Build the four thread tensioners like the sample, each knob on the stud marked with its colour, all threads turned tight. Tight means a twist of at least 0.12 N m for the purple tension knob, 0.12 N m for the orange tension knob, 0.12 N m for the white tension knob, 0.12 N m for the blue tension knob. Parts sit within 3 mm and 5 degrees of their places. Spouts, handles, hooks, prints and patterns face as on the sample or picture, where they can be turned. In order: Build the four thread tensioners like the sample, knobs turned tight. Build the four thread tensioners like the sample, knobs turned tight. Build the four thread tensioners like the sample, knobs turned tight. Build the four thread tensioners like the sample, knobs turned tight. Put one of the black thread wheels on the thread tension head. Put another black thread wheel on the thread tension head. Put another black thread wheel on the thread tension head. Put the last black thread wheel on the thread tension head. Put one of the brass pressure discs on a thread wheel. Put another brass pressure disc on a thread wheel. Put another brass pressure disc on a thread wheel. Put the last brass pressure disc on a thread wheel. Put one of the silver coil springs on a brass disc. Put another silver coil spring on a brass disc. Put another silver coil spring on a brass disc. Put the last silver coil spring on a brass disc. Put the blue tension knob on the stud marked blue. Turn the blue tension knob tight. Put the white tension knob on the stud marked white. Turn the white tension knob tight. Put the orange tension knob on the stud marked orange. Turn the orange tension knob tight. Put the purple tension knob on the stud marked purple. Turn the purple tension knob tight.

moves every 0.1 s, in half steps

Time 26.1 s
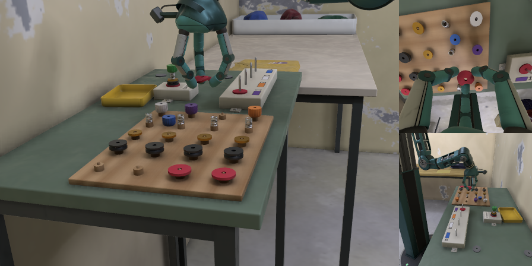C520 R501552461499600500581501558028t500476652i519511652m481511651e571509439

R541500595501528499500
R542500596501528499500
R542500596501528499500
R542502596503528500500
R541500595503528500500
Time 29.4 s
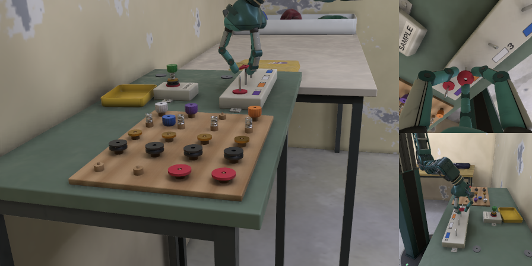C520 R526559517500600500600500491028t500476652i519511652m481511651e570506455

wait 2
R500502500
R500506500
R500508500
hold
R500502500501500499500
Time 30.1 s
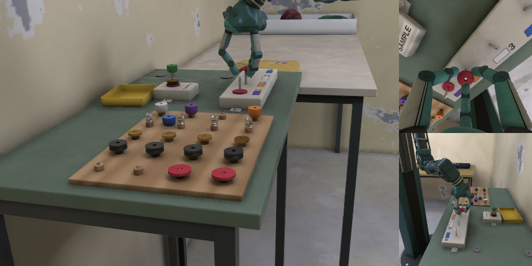C520 R526560517500600500600500491028t500476652i519511652m481511651e570506455

hold
hold
hold
R501504499
R501508499
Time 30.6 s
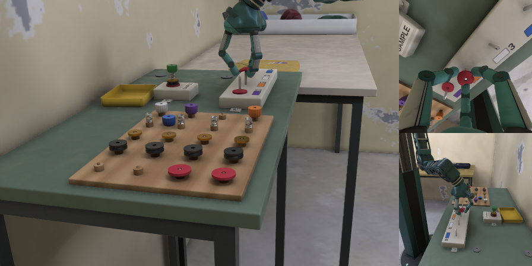C520 R526561517500600501600500491028t500476652i519511652m481511651e570506454

R500510500
R500512500
R500514500
R500518500
R500516500
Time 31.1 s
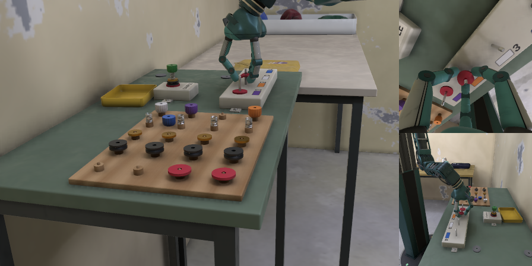C520 R526565516500600500600500491028t500476652i519511652m481511651e570506454

R500512500
Rt500499501i501501500m498501501
Rt500496501i504502500m496503501
R500500500t500495500i506503500m494504501
Rt500496500
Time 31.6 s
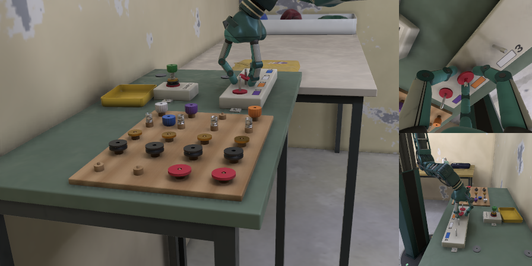C520 R526566517500600501600500491037t500472652i523513652m477513652e570506454

hold
hold
hold
hold
hold
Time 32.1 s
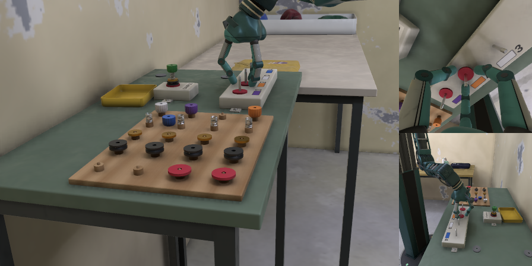C520 R526566517500600501600500491041t500471652i525514652m475514653e570506454

hold
R500486500t500501500m501500500
R500468497
R497448489500492500500
R492436473499484501500
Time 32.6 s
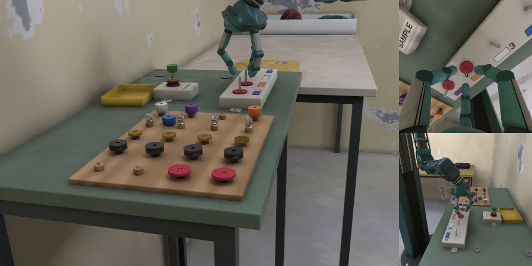C520 R526558515500600501600500494040t500472652i525514652m476514653e571507454

R487442452499478501500
R480460433499474499500
R474478416499472499500
R472492406500472500500
R470500402500472500500
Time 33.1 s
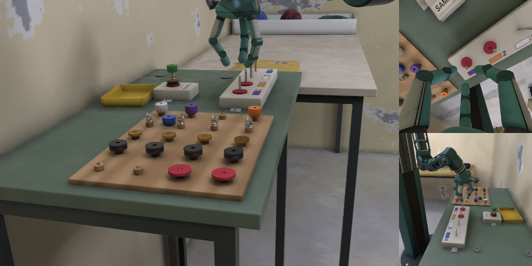C520 R520550495500600501598500518040t500472652i525514652m476514653e572508446

R470502402500472500500
R470500402497472500500
R470500402497472500500
R470500402499472501500
R472500401499472501500
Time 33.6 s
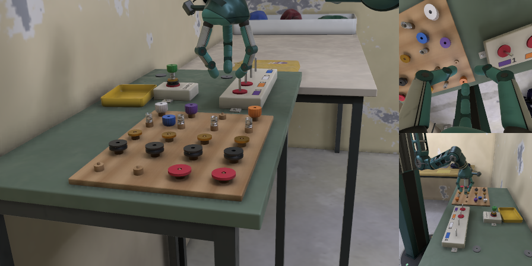C520 R512550469500600501590500543040t500472652i525514652m476514653e577509436

R470500402499472501500
R470500402497472500500
R470500402497472500500
R470500402499472501500
R470500402499474501500
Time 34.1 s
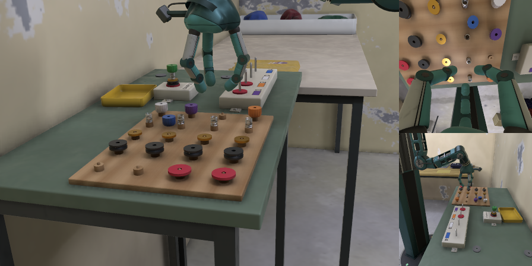C520 R504550443500600501576500565040t500472652i525514652m476514653e578509434

R470500402500474500500
R468500402499472501500
R469500404497472500500
R469500404497472500500
R470502402497472500500
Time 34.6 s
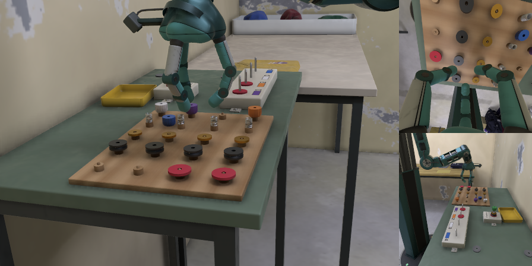C520 R495550417500600501557499582040t500472652i525514652m476514653e571509434

R474510411499472501500
R477522422499472501500
R479538437497472500500
R484548453499474499500
R490542469500476500500
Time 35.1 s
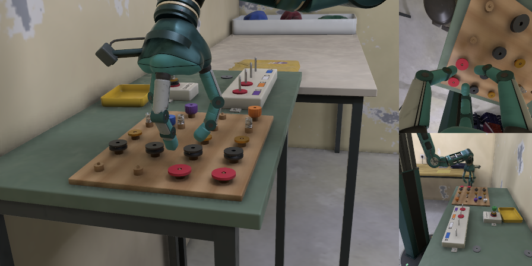C520 R490559399500600501535499594040t500472652i525514652m476514653e561507430

R495530482499480501500
R498516493499488501500
R500506500
hold
hold
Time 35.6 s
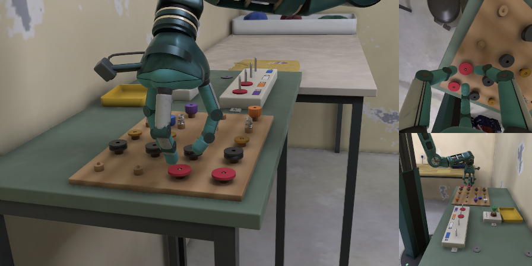C520 R490562398500600500528500596040t500472652i525514652m476514653e559507429

hold
R499512501
R499524501
R500532500
R500534500
